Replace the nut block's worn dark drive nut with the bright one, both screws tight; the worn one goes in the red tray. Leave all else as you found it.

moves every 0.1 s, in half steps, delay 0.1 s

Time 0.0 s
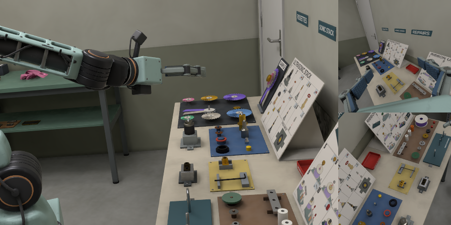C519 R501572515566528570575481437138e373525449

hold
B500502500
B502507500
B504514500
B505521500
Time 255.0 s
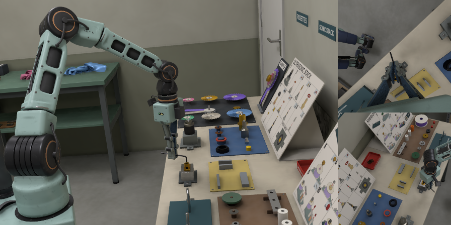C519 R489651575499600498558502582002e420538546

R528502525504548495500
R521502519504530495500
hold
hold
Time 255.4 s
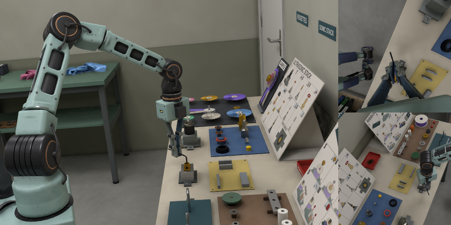C519 R492651578499600499582501558002e421541551

R505502506503492497500
R498502501502482499500
R493502496501476498500
R490502493500472500500
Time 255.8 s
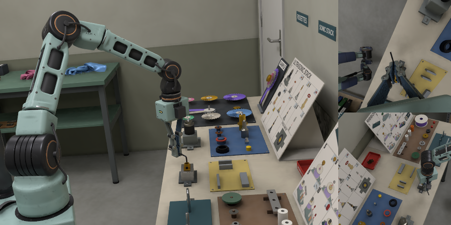C519 R491651578500600500579500561002e420540549

R493500496502482501500
R496496499
R498494499499498502500
R498490499
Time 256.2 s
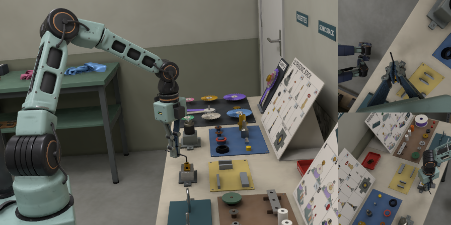C519 R490651577501600501571499571002e419538547

R500480500
R508472494502498499500
R531478474511490497500
R557490450521482494500
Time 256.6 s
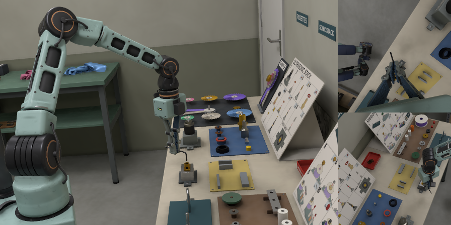C519 R490647577501600501570499572002e419537545

R570502442535470490500
R573508439545460484500e560474420
R567508443546460479500e562482421
R561506450544462474500
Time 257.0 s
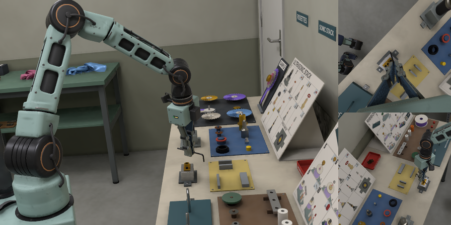C519 R504647565505597525552476582002e429531531

R558506453542464473500
R561510450543464469500
R566516447545464463500
R564526446543468463500
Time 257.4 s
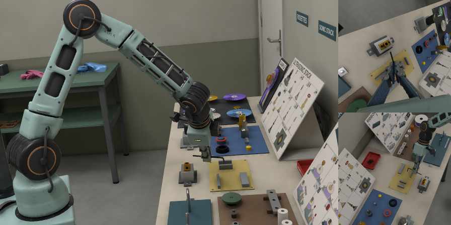C519 R518649554512582556522443580002e445532517

R555544456533476468500
R537554469522486477500e582566477
R517550486512494487500
R503538497504498495500
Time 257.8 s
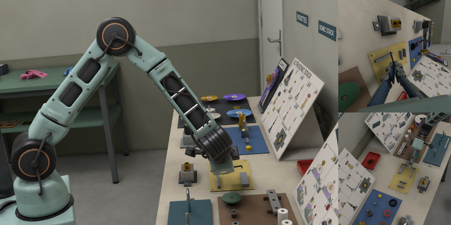C519 R529657545516563576493424565002e466545508

R500524500
R499514502500500500510
R499506502500500500503
hold
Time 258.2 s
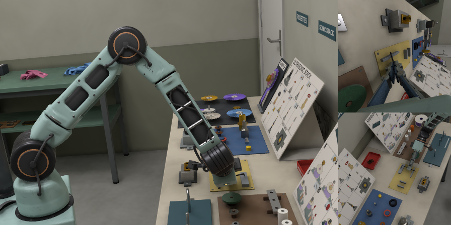C519 R530663544517561577490423563005e470549507

R499500498
R498500491
R498500487
R498500485
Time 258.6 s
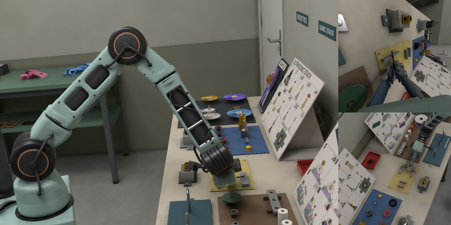C519 R530663543517561577490423563008e470549507

R499498483
R499488483
R500468492499502504500
R498450499500512513540
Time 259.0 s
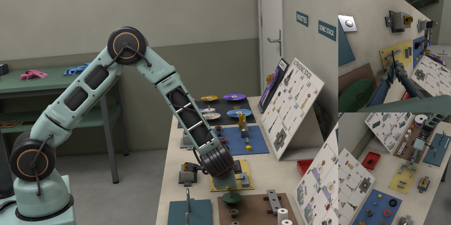C519 R529662540517561577490423563008e470549505

R494440506503532532540
R488444511505554552540
R483454522507568565540
R477464528510578572540
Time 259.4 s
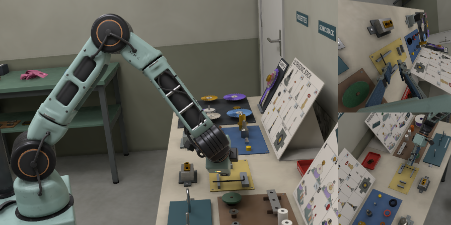C519 R528651541520564574523423560030e460539506

R477472528512582571540
R474476530517584568533e433464515
R472480531518586566500
R471480535520588565500
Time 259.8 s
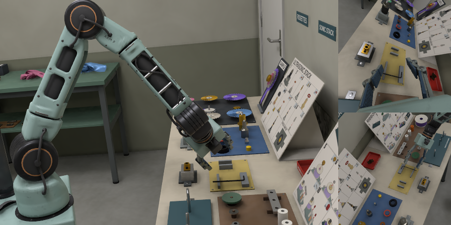C519 R522643548530570565588453510091e441528510

R468480536522584559500
R466480538520576550500
R468480536513552533500
R474482532509530519500
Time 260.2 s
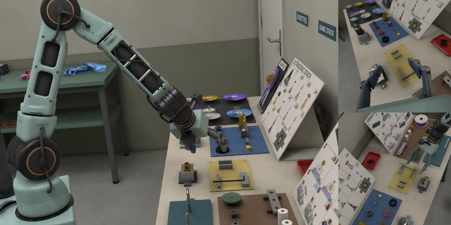C519 R515639556536574556587494452091e428523508

R487490517504512507500
R494498505
hold
hold
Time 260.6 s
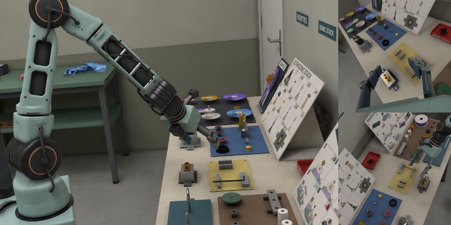C519 R512637559538575555583499444091e426522507

hold
hold
hold
hold
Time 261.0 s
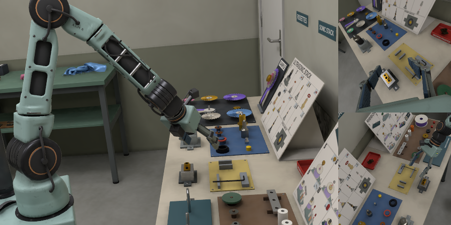C519 R512637559537575555583500444091e426522507

hold
hold
hold
hold
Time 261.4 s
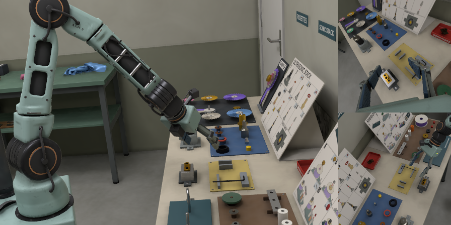C519 R512637559537575555583500444091e426522507

done
